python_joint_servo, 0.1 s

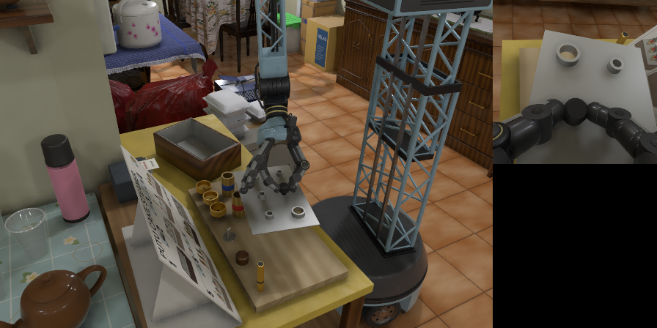R joints -26 72 1 113 -52 -51 73, 530 425 965, 11 75 -66, 99 -2 15, 19, tips 0 -22 175, 30 98 175, 0 21 177, -30 98 175. Torso joints 855. Camera 828 1240 1595, -20 -81 -55, -97 24 -1
arm.servo_j([-0.448, 1.253, 0.014, 1.977, -0.902, -0.897, 1.271])
arm.gripper.move(0.019)
arm.move_thumb(0.000, -0.022, 0.175)
arm.move_index(0.030, 0.098, 0.175)
arm.move_middle(0.000, 0.021, 0.177)
arm.move_ring(-0.030, 0.098, 0.175)
torso.move(0.855)

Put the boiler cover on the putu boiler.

arm.servo_j([-0.415, 1.249, 0.014, 2.057, -0.705, -0.968, 1.220])
arm.gripper.move(0.005)
arm.move_thumb(0.000, 0.004, 0.163)
arm.move_index(0.030, 0.097, 0.175)
arm.move_middle(0.000, -0.018, 0.157)
arm.move_ring(-0.030, 0.097, 0.175)
